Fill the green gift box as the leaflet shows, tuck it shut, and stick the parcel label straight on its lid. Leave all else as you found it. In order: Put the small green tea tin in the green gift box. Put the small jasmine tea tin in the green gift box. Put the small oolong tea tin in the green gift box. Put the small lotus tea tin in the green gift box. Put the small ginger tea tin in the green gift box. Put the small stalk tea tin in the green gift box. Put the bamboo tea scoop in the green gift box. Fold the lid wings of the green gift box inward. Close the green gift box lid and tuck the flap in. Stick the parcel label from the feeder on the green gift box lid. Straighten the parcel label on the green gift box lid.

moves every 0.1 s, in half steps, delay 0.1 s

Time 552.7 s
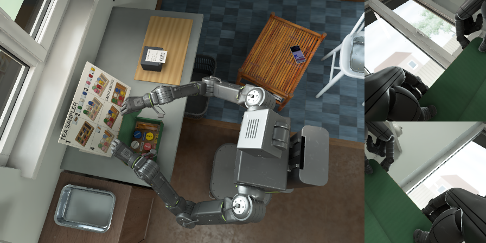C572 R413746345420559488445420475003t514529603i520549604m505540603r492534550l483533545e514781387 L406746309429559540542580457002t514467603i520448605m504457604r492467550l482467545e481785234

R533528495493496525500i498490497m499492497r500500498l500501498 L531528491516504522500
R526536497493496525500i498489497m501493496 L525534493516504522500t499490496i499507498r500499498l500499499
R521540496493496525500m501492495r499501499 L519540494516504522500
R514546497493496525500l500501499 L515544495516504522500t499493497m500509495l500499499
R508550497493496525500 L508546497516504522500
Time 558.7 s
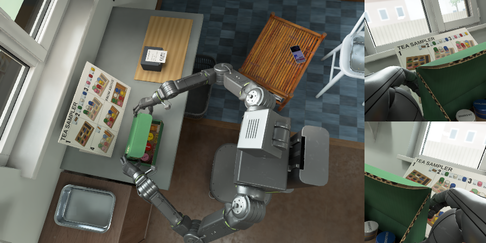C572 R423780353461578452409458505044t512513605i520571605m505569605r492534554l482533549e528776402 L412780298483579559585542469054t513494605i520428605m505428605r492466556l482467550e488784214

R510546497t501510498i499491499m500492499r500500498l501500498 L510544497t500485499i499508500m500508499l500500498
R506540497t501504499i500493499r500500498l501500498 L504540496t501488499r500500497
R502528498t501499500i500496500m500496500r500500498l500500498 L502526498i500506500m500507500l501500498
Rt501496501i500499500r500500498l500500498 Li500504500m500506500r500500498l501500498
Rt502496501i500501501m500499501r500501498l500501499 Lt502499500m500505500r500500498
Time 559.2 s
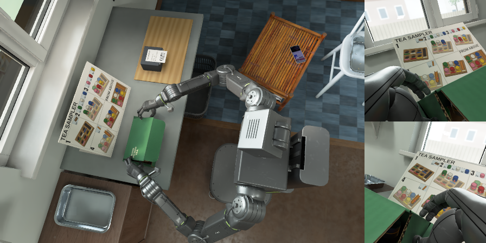C572 R425787353461579452409458505031t511520603i520562605m505564605r492534551l483533546e530779402 L414787298483578560585542469035t511483604i520437605m506434605r492466552l483467547e491787213

Rt502496501i500502500 Lt502501500i501500500r500500498l500500498
Rt502496500r500500501l500501501 Lt502502500i500499500m499503500r500499498l500499499
Rl500500501 L502500502500500502500t502502500i500498500m499502500r500499500l500499500
Rt502497500i500501500m500501500l500500501 L504500500493498509500t502502501r500500501l500500501
R504498498t502496501i500502500r500499502l500499502 L506500501484496518500r500500502l500500502
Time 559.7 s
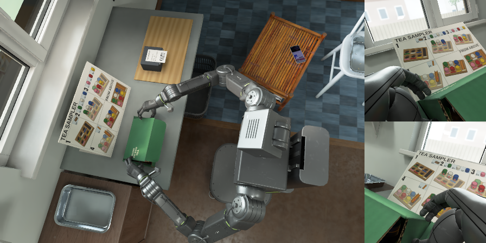C572 R425787353461579452409458505036t511516604i520565605m506565605r492534552l482534547e530779402 L413787298480579558584544469037t511485604i520436605m505435605r492466551l482467546e491787213

R509488507m500502500r500499503l500499503 L506500501477496526500t502502501m500501500r500500502
R518474516502500502500t502496501 L506500501477496526500l500500502
R537450516507502509500 L506504501484498518500r500500501
R552428507512502515500r500500501l500500501 L504508500r500500501
R563414493518502522500 L502512500498500504500
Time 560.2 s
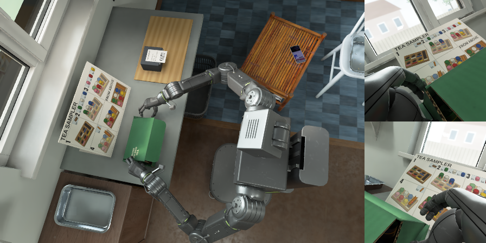C572 R430780355458579455411454504042t513512605i520566605m506566605r492533554l482533549e535776405 L414788297467582547578552464039t511487605i520435605m505434605r492466553l482467548e493789214

R565414477521504526500 L502514500
R555434457525504531500 Li500501500
R538458442525504533500
R526476428525504533500
R522486422525504533500
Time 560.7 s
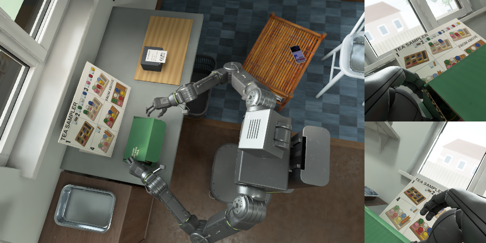C572 R440767346439574471424435496042t513512605i520566605m506566605r492533555l482533550e538781403 L414788297467582547577552464039t512484604i520434605m505433605r492466554l482467549e493789214

R519492418527504533500
R517496415527504533500
R506506404523504531500e481562414
R497516393519504528500e480560401
R491522394518502524500e480554399
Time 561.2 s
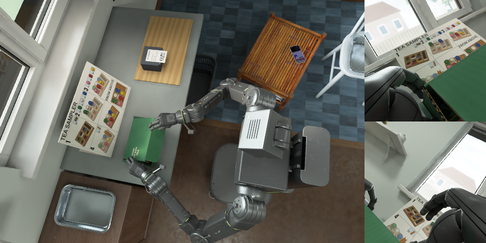C572 R442767324421560487442420484042t513512605i520566605m506566605r492533555l482533550e535795386 L414789297467582547577552464039t512484604i520434605m506433605r492466554l482467549e493789214

R490522404514502520500e488544408 Le498498498
R492520423512502515500
R494514441509500511500
R496510465505500507500
hold
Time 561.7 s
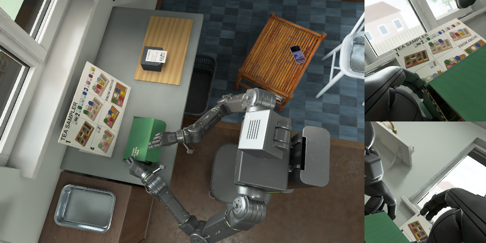C572 R440770311415553492450416478042t513512605i520566605m506566605r492533555l482533550e533802370 L414789297467582547577552464039t513484604i520434605m506433605r492466554l482467549e492788214

hold
hold
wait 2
R500500504
R498500504
hold
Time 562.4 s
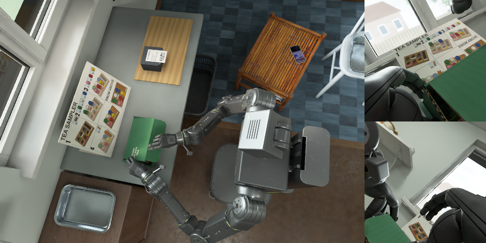C572 R440771310415553492450416478042t513512605i520566605m506566605r492533555l482533550e533802369 L414789297467582547577552464039t513484604i520434605m506433605r492466554l482467549e492788214

hold
hold
L500514502
L500518502
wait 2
L498516504
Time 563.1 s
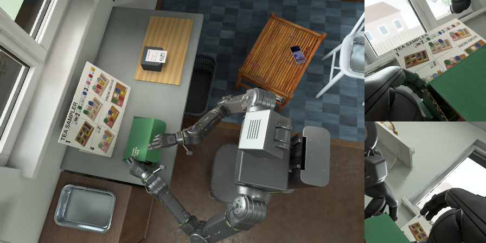C572 R440771310415552492450416478042t513512605i520566605m506566605r492533555l482533550e533802369 L414789297467582547577552464038t513483604i520433605m506432606r492466554l482467549e493788213

hold
hold
R496512504
R490522503
R483530504
R479530506
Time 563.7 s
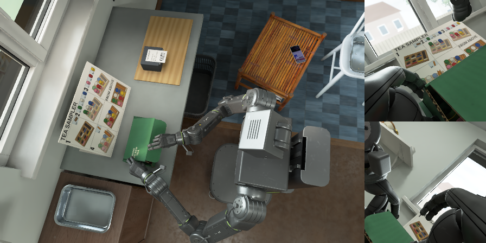C572 R438774311415552492450416478042t513512605i520566605m506566605r492533555l482533550e534802369 L414789297467582547577552464038t513483604i520433605m506432606r492466554l482467549e493788213

R475530507
R471528507
R469526509t499500500
R467526507
R473530505
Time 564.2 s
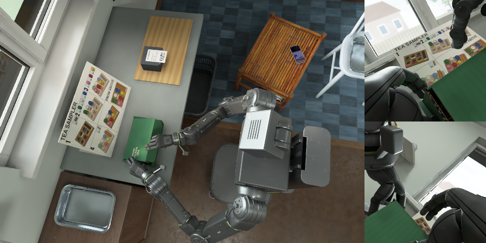C572 R432780312415553492450416478044t512510605i520566605m506566605r492533555l482533550e534803368 L414789297467582547577552464034t514480604i520434605m505433606r492466554l482467549e493788214

R483534504t499502499
R496534502500500496500
R504530500501502492500t501503500 Lt499510501r500500501l500500501
R510518501504504480500t502502500
R510508503505504468500e467480527
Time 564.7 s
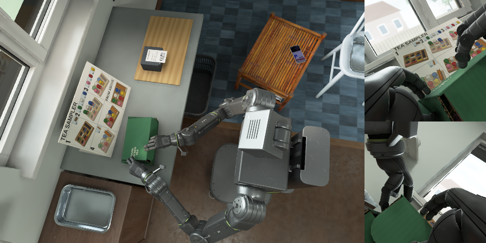C572 R432786312420559494443421478041t512514604i520567605m506566605r492533555l482533550e535803367 L414790297467582547577552464030t514477603i520435605m505434605r492466555l482467549e493789214

R510500501508504461500e449472527
R508496501508506459500t501499500e442470516
R506494499509506457500t500499501 Lt499508502i500503500m500504500
R504494498508506459500 Lt499515502i500493500m500493500
R504496498505502470500t499499501 Lt499508501i500499500m500499500
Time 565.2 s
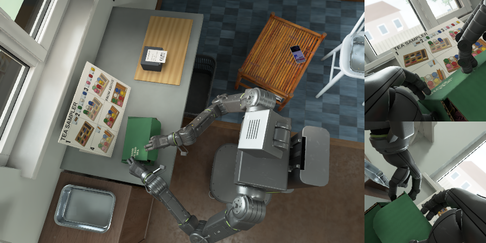C572 R434786313441581501421443477043t513513605i520569605m506567605r492533555l482533550e523798370 L414790297467582547578552464031t514477603i520434605m505433605r492466555l482467549e493789214

Ri500497500 Lt499515502i500493500m500493500
Ri500496501 Lt498515502i500499500m500499500r500501501
Lt498521502i500496500m500496500
Ri500495500 Lt498524501
Lt497527500
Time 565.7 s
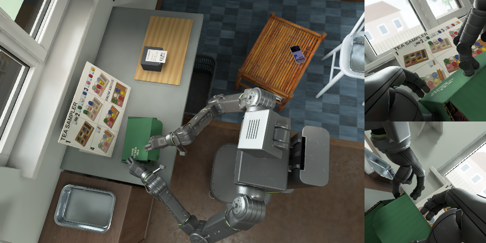C572 R434786313444583501419446477043t513512605i520568606m506567605r492533555l482533550e521796369 L414790297467582547577552464036t514478603i520430605m505429605r492467556l482467549e493789214

Rt499500499i500495499 Lt497529500i500499500
Ri500495499 Lt497531499i500499500
Lt497532498i500501500m500501500
R508492499 L500508502t498540495i500495500m500495500
R514480499i500496500 L493506505t498543492i500493500m500493500
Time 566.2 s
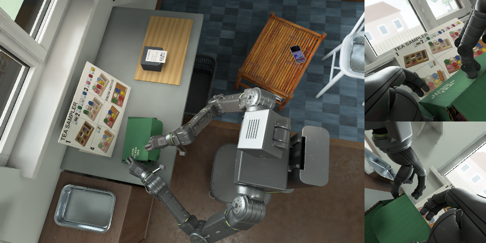C572 R435785313444583501419446477042t512512604i520565605m506567605r492533555l482533550e521796369 L413788297466582547577552464048t514487605i520427605m505427605r492467556l482467549e492788214

R520468500499498508500 L491510505t497542491i500493500m500493500
R522460500496494518500i500499500 L496514504
R522456502493490527500i500503500 Lt497536490
R520454504493488531500 Lt497533490
R510458505492486535500i500503500 Lt497532491
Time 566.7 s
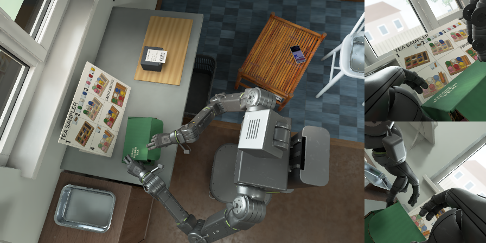C572 R439777313434575496428435475042t512512604i520565605m506567605r492533555l482533550e524797372 L412787298467582547577552464058t515492606i520422605m505422605r492467556l482467549e491788215

R499464508492486537500 Lt497531491
R489470509490486537500 Lt497530491
R485474508490486535500
R487482507493490527500 Lt497529492
R492490503496494516500 Lt499527493
